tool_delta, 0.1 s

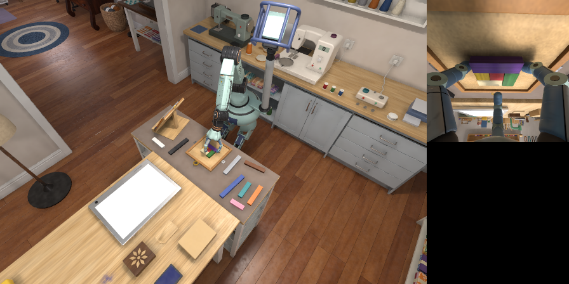R -24 1229 914, -27 90 -33, 39 -21 -90, 84, tips 0 -58 146, 46 26 146, -33 19 145. Base. Camera 2126, 0 79 62, 100 0 0

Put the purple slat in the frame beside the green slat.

R498502495500500500507t500496500i504501500m496503500 B500500500
